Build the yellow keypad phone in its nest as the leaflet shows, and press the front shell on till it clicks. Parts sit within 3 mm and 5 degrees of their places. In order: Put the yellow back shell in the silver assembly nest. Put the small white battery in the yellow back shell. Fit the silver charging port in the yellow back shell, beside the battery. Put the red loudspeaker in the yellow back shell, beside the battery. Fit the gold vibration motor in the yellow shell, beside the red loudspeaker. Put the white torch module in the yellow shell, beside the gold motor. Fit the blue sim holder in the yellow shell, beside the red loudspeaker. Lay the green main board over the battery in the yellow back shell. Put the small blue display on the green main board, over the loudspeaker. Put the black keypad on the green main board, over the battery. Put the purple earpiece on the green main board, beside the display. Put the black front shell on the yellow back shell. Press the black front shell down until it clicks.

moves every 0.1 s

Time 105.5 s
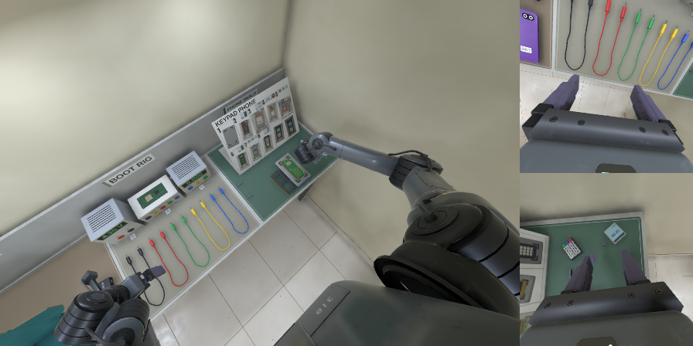C566 R571704367543579544571500430053e609619301 L417666231500599516571489570094e464648158 E460566

R511500505501518499500
R510499505500518499500
R511499505500518499500
R511500505500518500500
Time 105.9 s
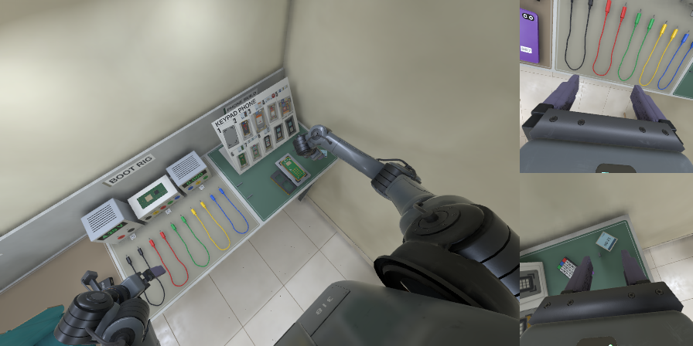C566 R576704369554578530549500413053e600627298 L417666231500599516571489570094e464648158 E460566

R512500505501518499500
R511499506501519499500
R510500506500519499500
R511500505500518500500
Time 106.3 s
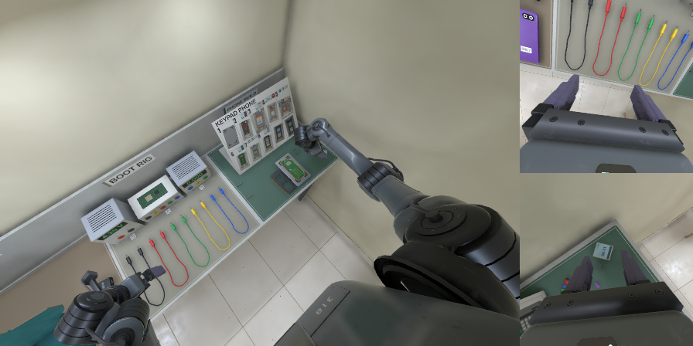C566 R580704371561578514522500402053e591630300 L417666231500599516571489570094e464648158 E460566

R511500505500518500500
R512500505500518499500
R512502506501517499500
R513507506501515499500
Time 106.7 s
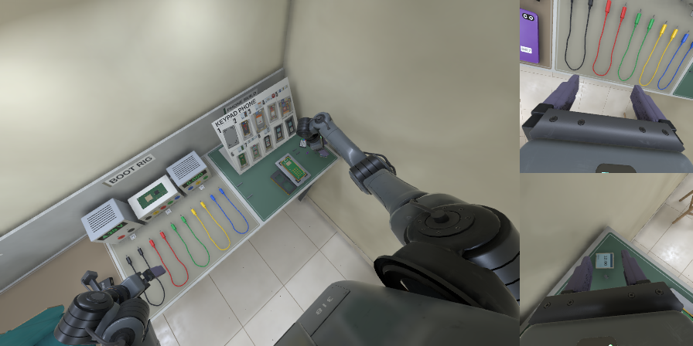C566 R586705374563577497495500400053e584627305 L417666231500599516571489570094e464648158 E460566

R513511506500513499500
R509510505500508500500
R505508503500504500500
R503507501500501500500
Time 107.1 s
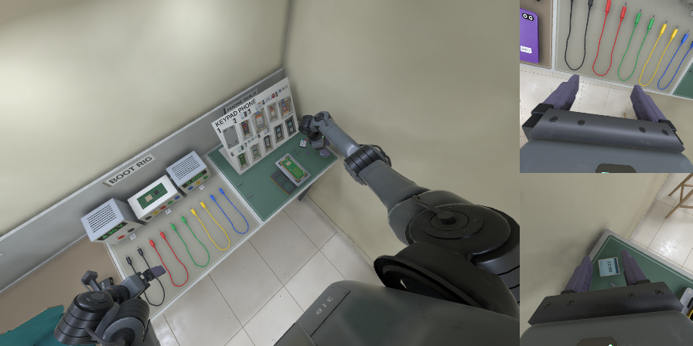C566 R589709375563577490484500401053e580623310 L417666231500599516571489570094e464648158 E460566

R501505501
hold
R500501500
hold
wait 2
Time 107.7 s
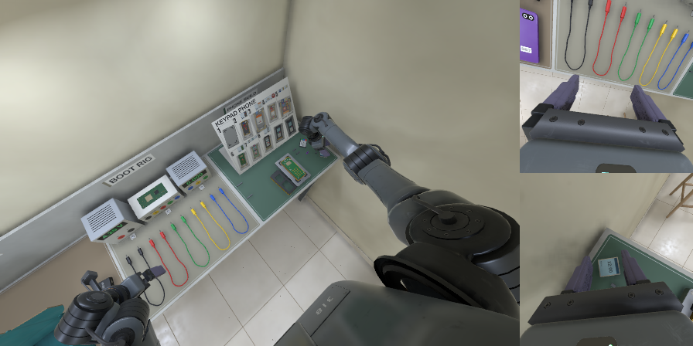C566 R590710375563577490485500401053e579623311 L417666231500599516571489570094e464648158 E460566

R500504500
R500509500
R499512500
R499512500
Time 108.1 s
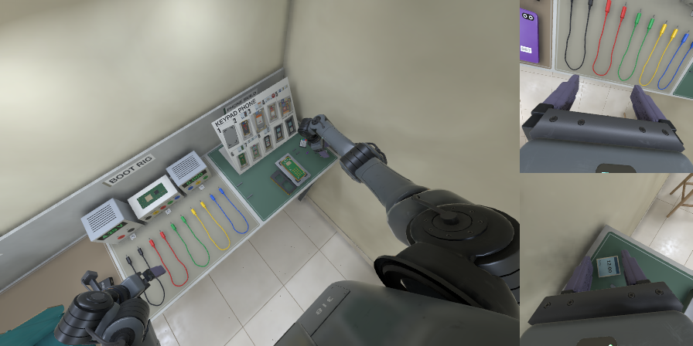C566 R590714375563577490484500401053e576622312 L417666231500599516571489570094e464648158 E460566

R500511500
R501509500
hold
hold
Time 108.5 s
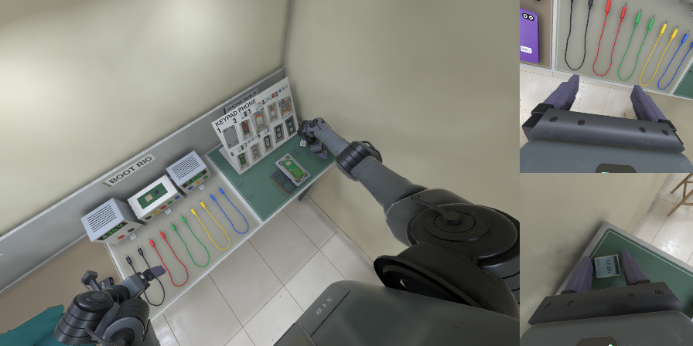C566 R590717375563577490485500401053e573621313 L417666231500599516571489570094e464648158 E460566

hold
hold
R500500500500500500488
hold
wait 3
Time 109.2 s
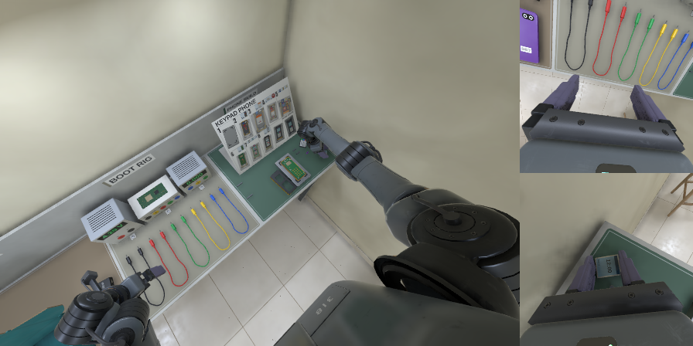C566 R590717375563577490485500401043e573621313 L417666231500599516571489570094e464648158 E460566

hold
hold
R500500500500500500497
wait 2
R499495500
R499488500
R500477500
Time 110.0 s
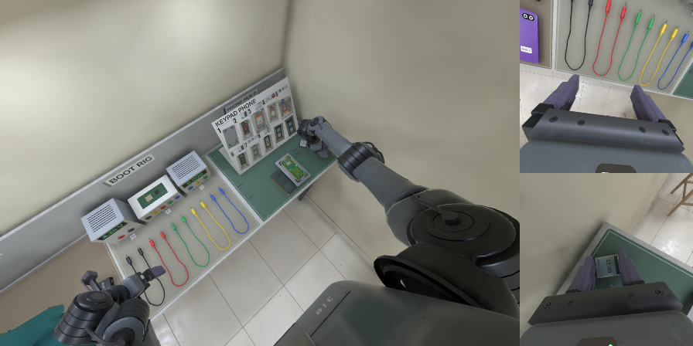C566 R589715375563577490485500401043e575622312 L417666231500599516571489570094e464648158 E460566

R500469500500498500500
R498471499500492500500
R495479497500486500500
R493489496500483500500
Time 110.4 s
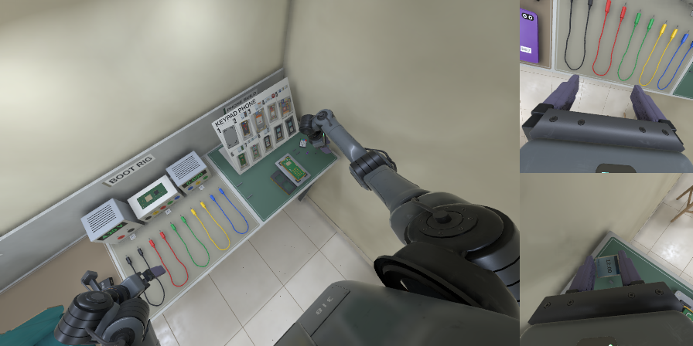C566 R588703375564577498496501400043e585626306 L417666231500599516571489570094e464648158 E460566

R493496496499482500500
R493499497499481500500
R492501497500481500500
R492501497500482500500
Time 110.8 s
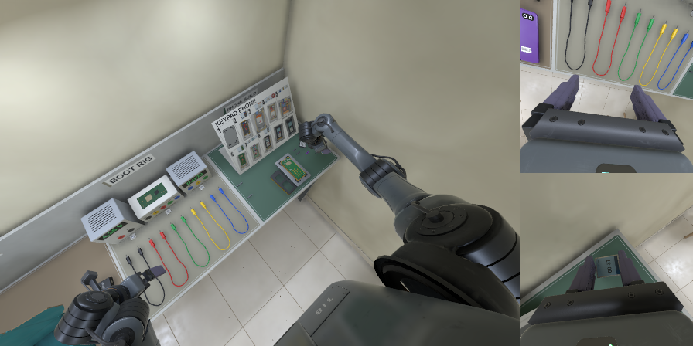C566 R585702373562577516525500403043e593628301 L417666231500599516571489570094e464648158 E460566

R492500497500482500500
R492500497500482500500
R493501497500481500500
R492500497500481500500
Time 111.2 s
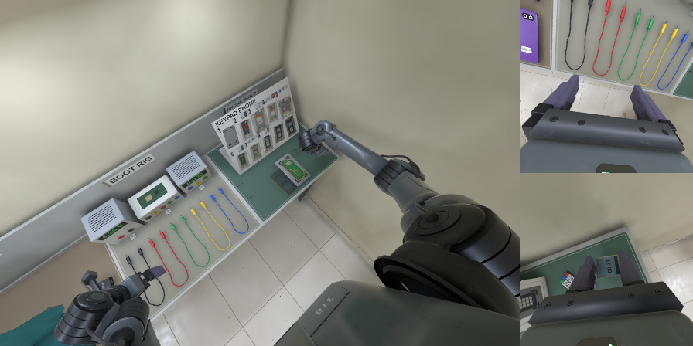C566 R582702372556577531548500412043e603624300 L417666231500599516571489570094e464648158 E460566

R492500497500482500500
R492501497500482500500
R493500497500482501500
R493500497499481501500
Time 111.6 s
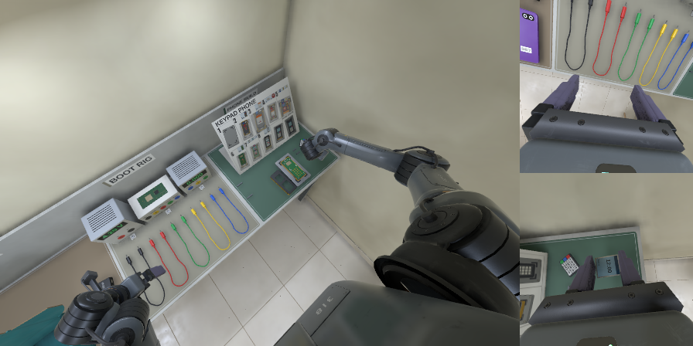C566 R578702371543577547573500432043e612614303 L417666231500599516571489570094e464648158 E460566

R492500497499481500500
R492500497500482500500
R492500497500482500500
R493500497500481500500
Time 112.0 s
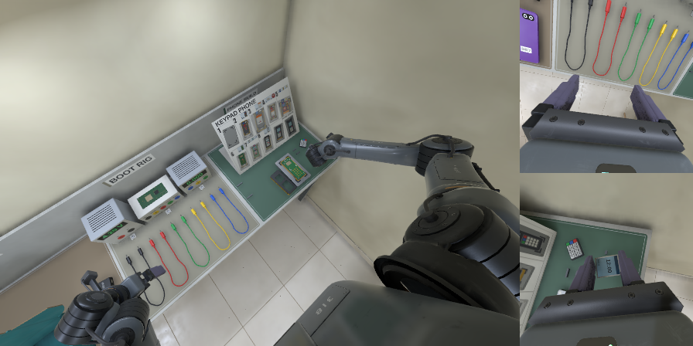C566 R575702369531577556588500452043e619604306 L417666231500599516571489570094e464648158 E460566

R492500497500481501500
R492500497500481501500
R492500497500481500500
R492500497500482500500
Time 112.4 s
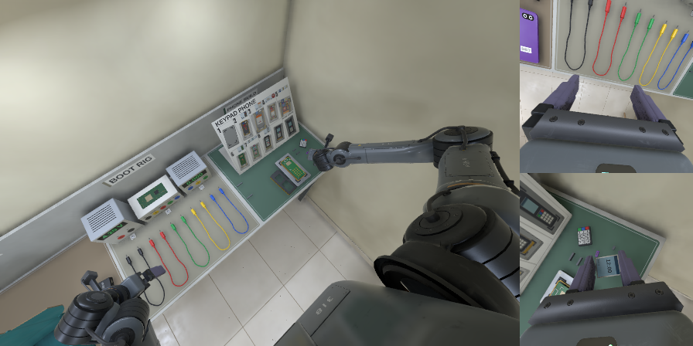C566 R571703368511577563599500483043e623596307 L417666231500599516571489570094e464648158 E460566

R492500497500482500500
R492500497500481501500
R492500497500481501500
R493500497500482500500
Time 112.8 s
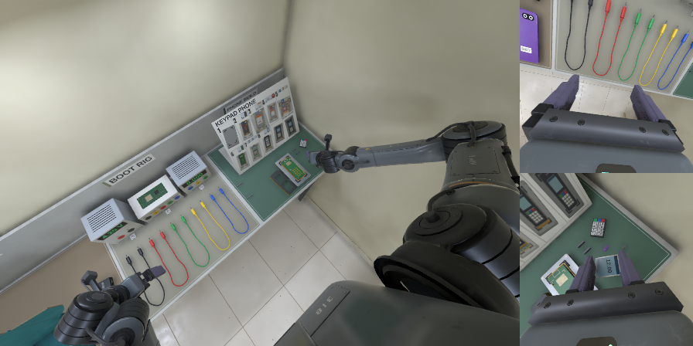C566 R567702366493577563599500511043e625591307 L417666231500599516571489570094e464648158 E460566

R492500497500482500500
R492500497500481500500
R493500497500481500500
R493500497500482500500
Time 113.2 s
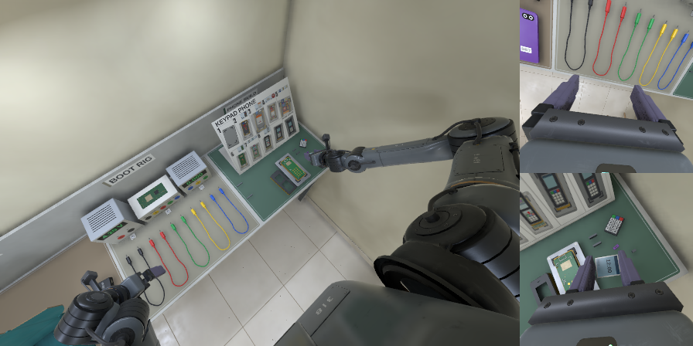C566 R564702365475577559592500539043e627589307 L417666231500599516571489570094e464648158 E460566

R492500497500482500500
R491500497500481501500
R492500497500481501500
R493500497500482500500
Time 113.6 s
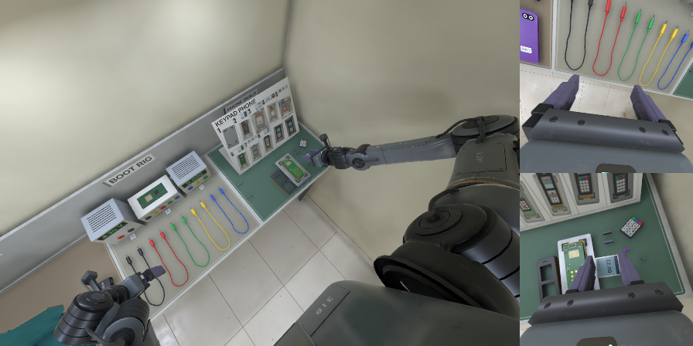C566 R560703364459577549577500563043e627587307 L417666231500599516571489570094e464648158 E460566

R493500497500482500500
R492500497500481500500
R492500497500481500500
R491500497500482500500
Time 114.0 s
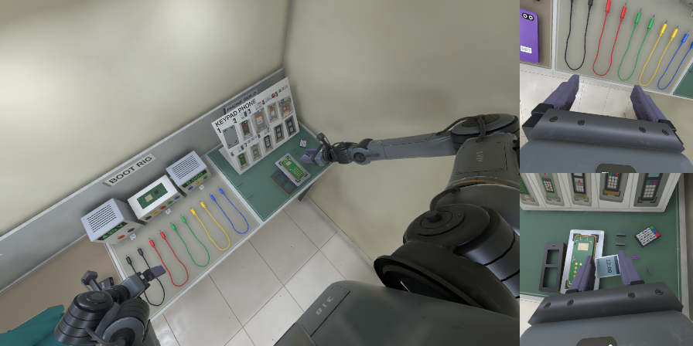C566 R557702363449577538559500581043e626587308 L417666231500599516571489570094e464648158 E460566

R492500497500482500500
R492500497499481500500
R492500497499481500500
R492500497500482500500
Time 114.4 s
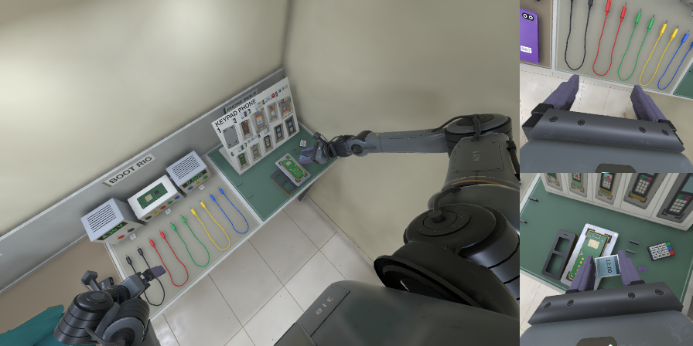C566 R553703361439577519531500595043e624589309 L417666231500599516571489570094e464648158 E460566

R492500496500482500500
R492500497500482500500
R492500498500482500500
R492500497500481500500
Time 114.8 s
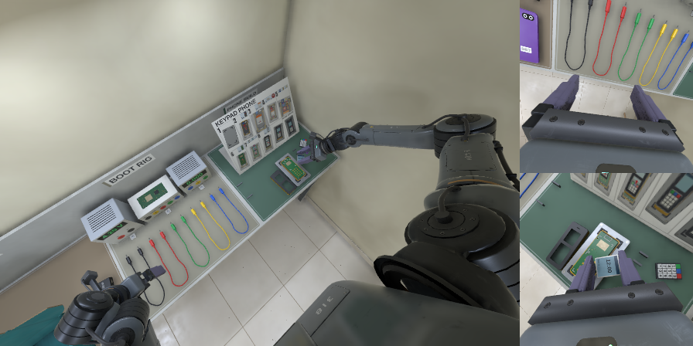C566 R550703360436577504507500600043e620592312 L417666231500599516571489570094e464648158 E460566

R492500497500481500500
R492500497500481500500
R492501497500482500500
R492501496500482499500
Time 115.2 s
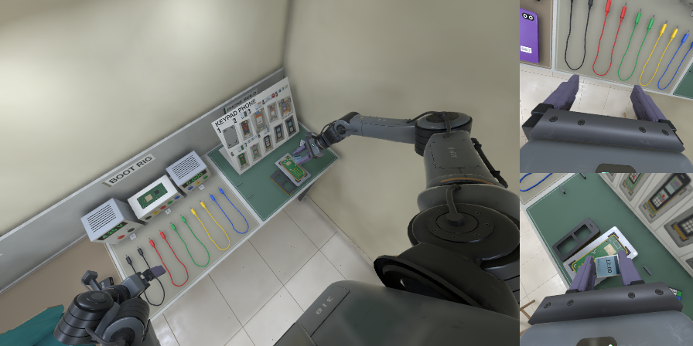C566 R547703358437577486478500597043e611595317 L417666231500599516571489570094e464648158 E460566

R492501496500481499500
R491502497499481500500e465500516
R490504496499482500500e462499517
R488507496500484500500e463501513
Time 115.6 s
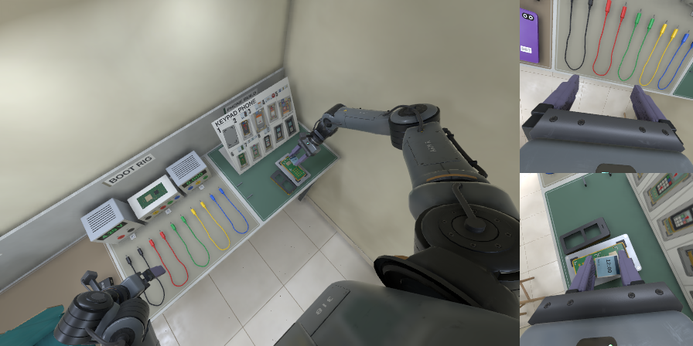C566 R542704356445577467448500586043e596595324 L417666231500599516571489570094e464648158 E460566

R488511495500486500500e464505509
R491511496500490499500
R495508499501495499500
R499507499
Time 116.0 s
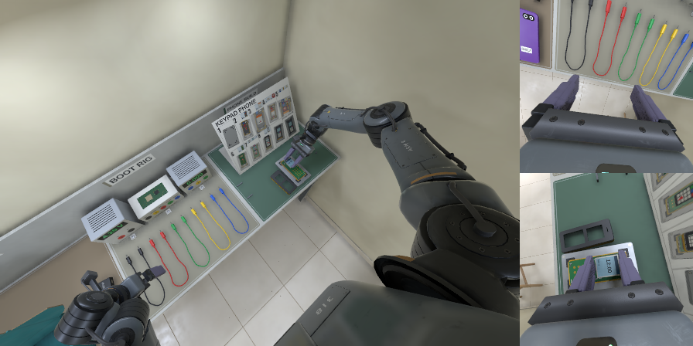C566 R538707355451577459436500577043e585598326 L417666231500599516571489570094e464648158 E460566

R500506499500499500500
hold
R499501500
hold
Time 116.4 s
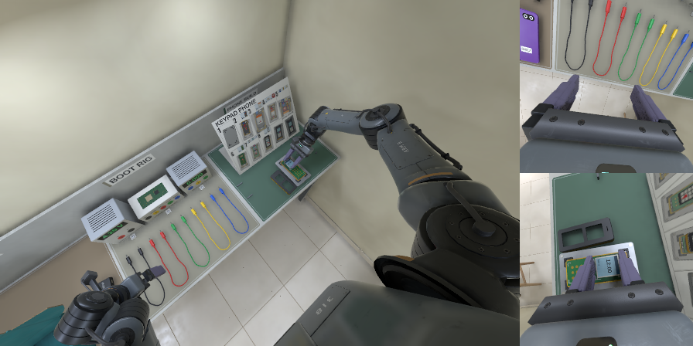C566 R538709355452577459435500576043e583599326 L417666231500599516571489570094e464648158 E460566

hold
hold
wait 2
R500501500
R500502500499500500500e497500500
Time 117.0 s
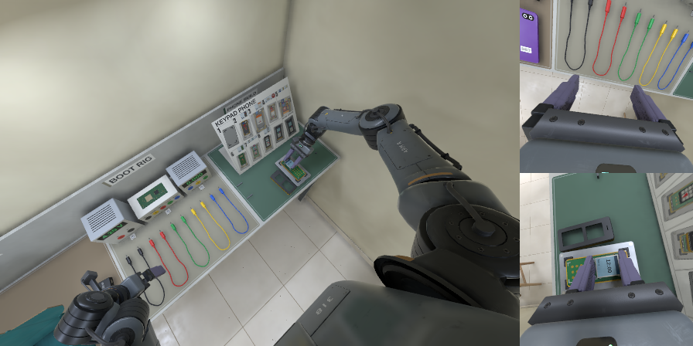C566 R538710355452577459435500576043e583599326 L417666231500599516571489570094e464648158 E460566

R500503500e496500500
R500503501e497501500
Re499501500
R500501500
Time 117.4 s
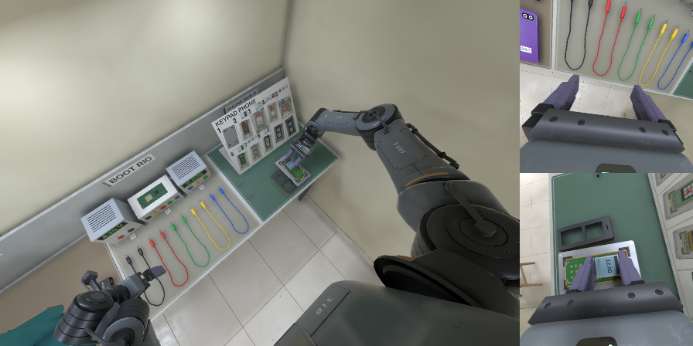C566 R538711355452577458435501576043e581600326 L417666231500599516571489570094e464648158 E460566

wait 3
R500499500
R500498500
R501499501
R501501501e500497501
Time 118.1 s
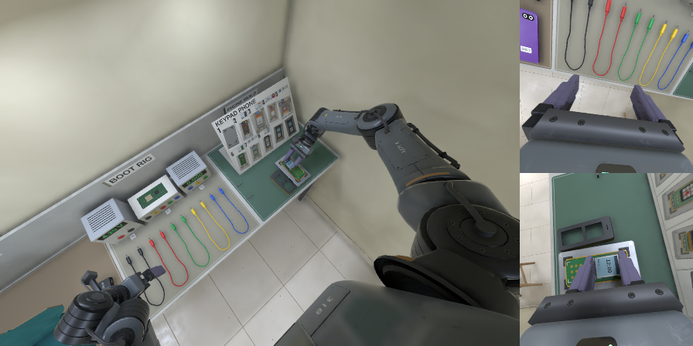C566 R538710355452577458435501576043e582599326 L417666231500599516571489570094e464648158 E460566

R500502500
hold
R500500499500500499500
hold
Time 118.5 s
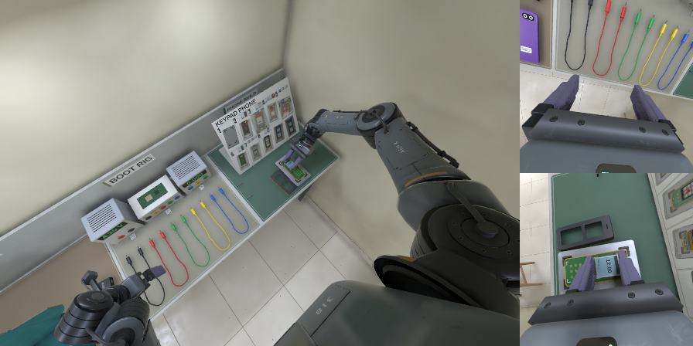C566 R538711355452577458435501576043e582598326 L417667231500599516571489570094e464648158 E460566

hold
hold
R500499500
R500498500
R500499500500500501500
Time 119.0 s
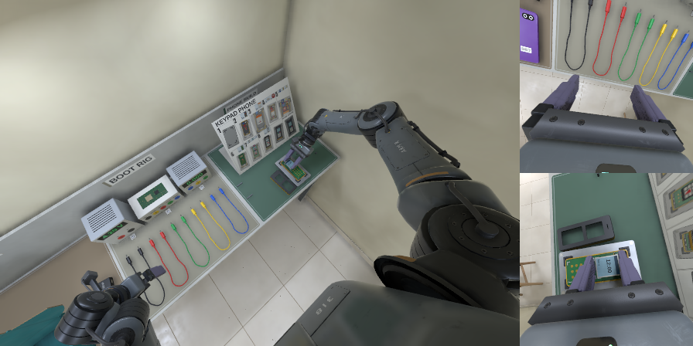C566 R538711355452577458435501576043e582598326 L417667231500599516571489570094e464648158 E460566

hold
R500501500
hold
hold
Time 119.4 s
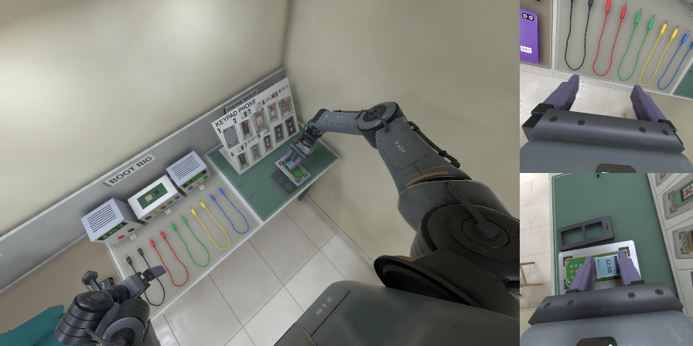C566 R538711355452577458435501576043e582598326 L417667231500599516571489570094e464648158 E460566

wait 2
R500499499
R500498500
hold
R500500501
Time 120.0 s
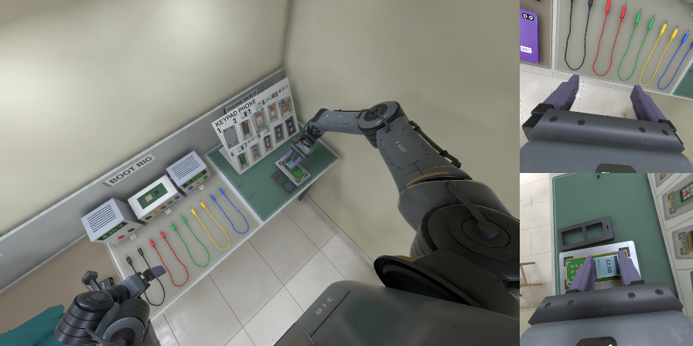C566 R538710355452577458435501576043e582598326 L417667231500599516571489570094e464648158 E460566

R500502500
hold
hold
R499501500
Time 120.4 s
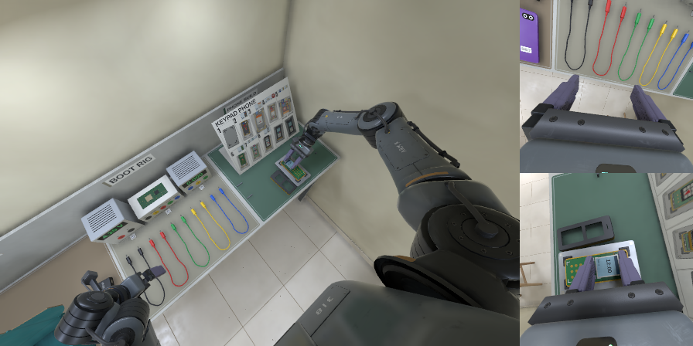C566 R538711355452577458435501576043e582598326 L417667231500599516571489570094e464648158 E460566

hold
hold
hold
R500500500500500499503
hold
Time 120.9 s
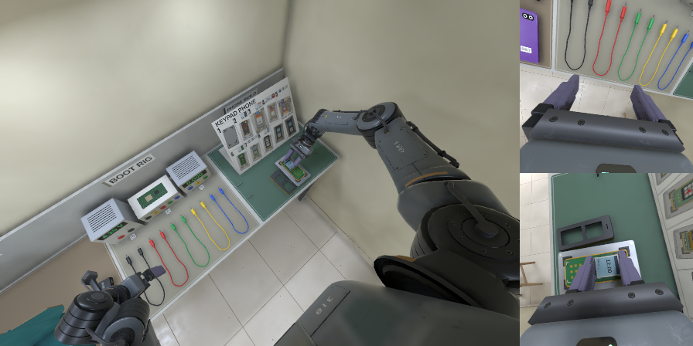C566 R538711355452577458435501576043e582599326 L417667231500599516571489570094e464648158 E460566

R500499500
hold
hold
hold
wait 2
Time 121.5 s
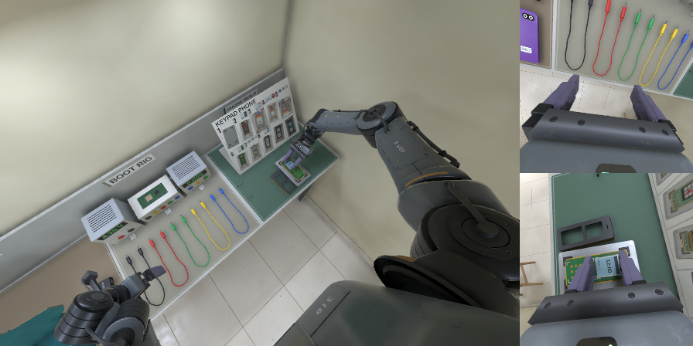C566 R538711355452577458435501576046e582598326 L417667231500599516571489570094e464648158 E460566

R500495500
R500489500
R500487501
R500488500
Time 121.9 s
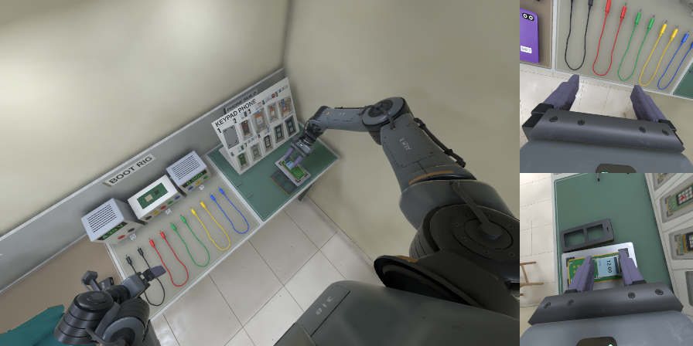C566 R538707355452577458435501576046e584595327 L417667231500599516571489570094e464648158 E460566

R500493499
hold
hold
hold
hold
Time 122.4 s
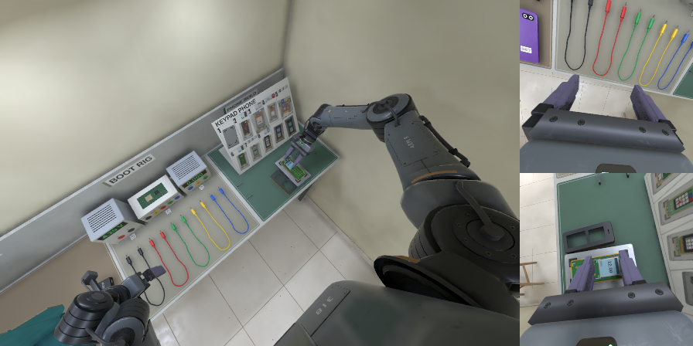C566 R538705355452577458435501576046e586593328 L417667231500599516571489570094e464648158 E460566

R502499503500503500500
R504498506500507500500
R506498510500512500500
R507498511500516500500
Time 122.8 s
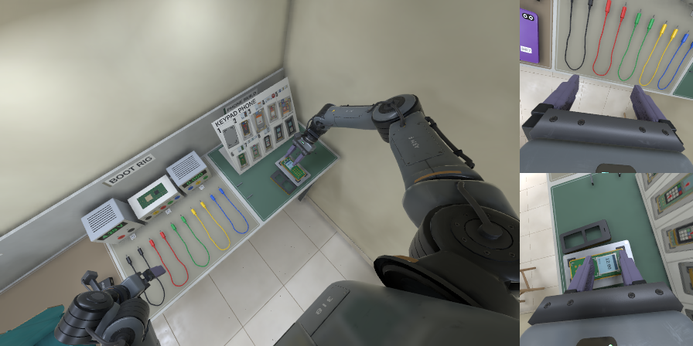C566 R540705357448577463443501582046e590593327 L417667231500599516571489570094e464648158 E460566

R507499511500518501500
R507499510500519501500
R506500510500519500500
R506500510501519500500
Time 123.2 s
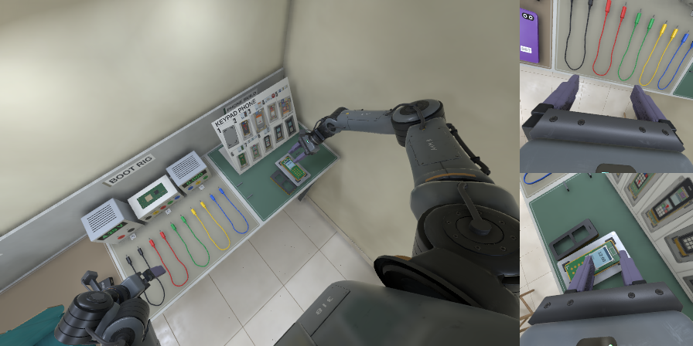C566 R543704362440577479469501595046e601593323 L417667231500599516571489570094e464648158 E460566

R505500509501519500500
R506500509500519500500
R506500510500519501500
R505499510500519501500e514496494
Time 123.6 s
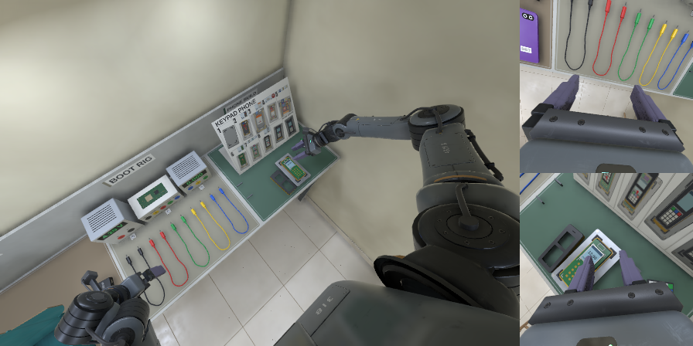C566 R545704366436577498497501600046e610592319 L417667231500599516571489570094e464648158 E460566

R506500509500519500500
R505500509500519500500
R506500509500519500500
R506500509501518500500
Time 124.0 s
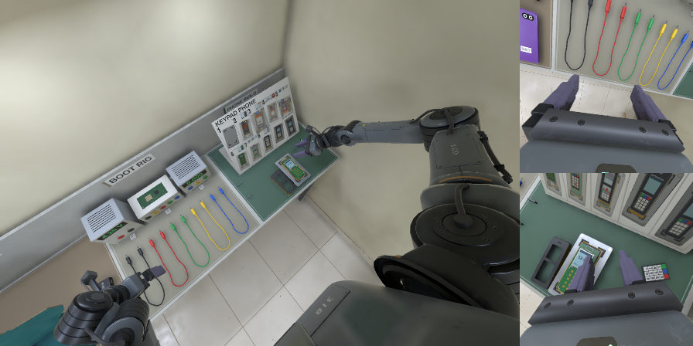C566 R548704370438577516526501596046e614591316 L417666231500599516571489570094e464648158 E460566

R506500510501518500500
R505500509500519500500
R505500509500519500500
R506500509500518500500
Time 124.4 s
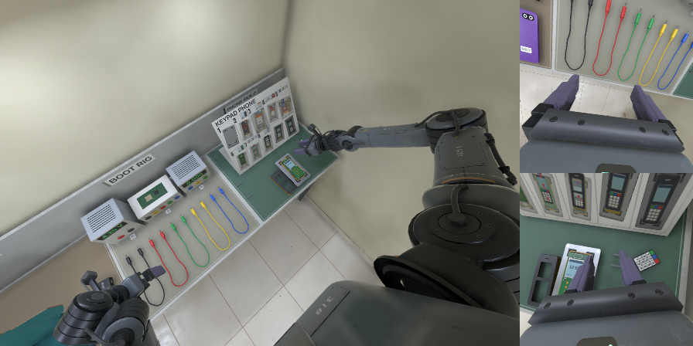C566 R550704375446577533553501585046e617590315 L417666231500599516571489570094e464648158 E460566

R506500510501519500500
R506500509501519500500
R505500509500518500500
R505500510500518500500
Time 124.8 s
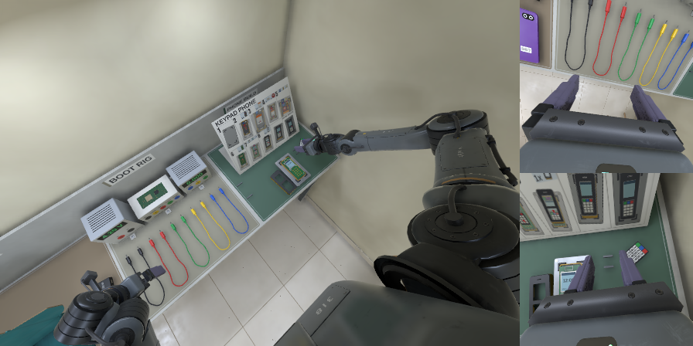C566 R552704378455577546572500569046e617591314 L417666231500599516571489570094e464648158 E460566

R506500510500519500500
R506500509500519500500
R505500509500519500500
R505501509500519500500
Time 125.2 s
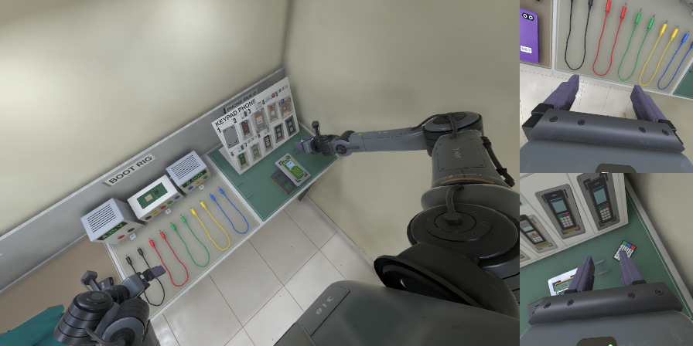C566 R555704383472577558591501542046e616593314 L417666231500599516571489570094e464648158 E460566

R505500509500518500500
R506500509500518499500
R506500510500519499500
R505500510500519500500
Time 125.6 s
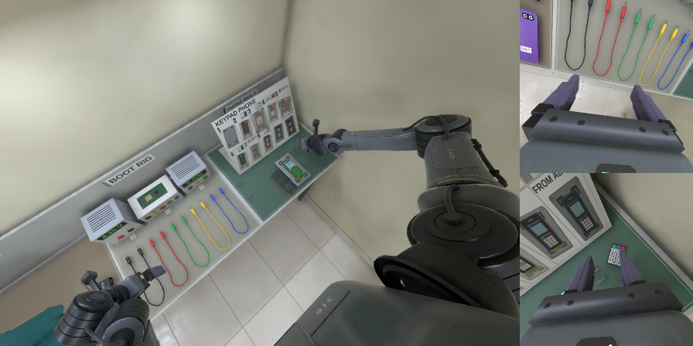C566 R558704387490577563599500515046e613596315 L417666231500599516571489570094e464648158 E460566

R505500510500519500500
R507501510500519499500
R507506511500517499500
R507510512500515500500
